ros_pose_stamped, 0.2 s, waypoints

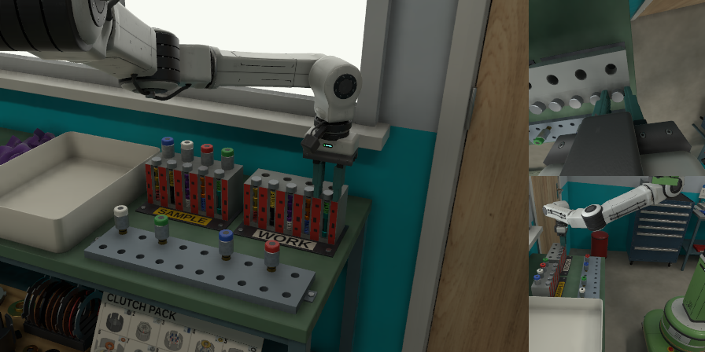R 853 -173 916, 0 0 -100, 0 -100 0, 27. Base. Camera -131 -412 1434, 84 32 -44, 36 -93 2
pose: {position: {x: 0.8533, y: -0.1730, z: 0.9159}, orientation: {x: 1.000, y: -0.002, z: 0.000, w: 0.000}}
gripper: {position: 0.0274}
base: {forward: 0.0000, left: 0.0000, turn_left: 0.000}

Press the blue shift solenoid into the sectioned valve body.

pose: {position: {x: 0.8523, y: -0.1718, z: 0.9332}, orientation: {x: 1.000, y: -0.002, z: 0.000, w: 0.000}}
gripper: {position: 0.0354}
base: {forward: 0.0002, left: -0.0002, turn_left: 0.000}
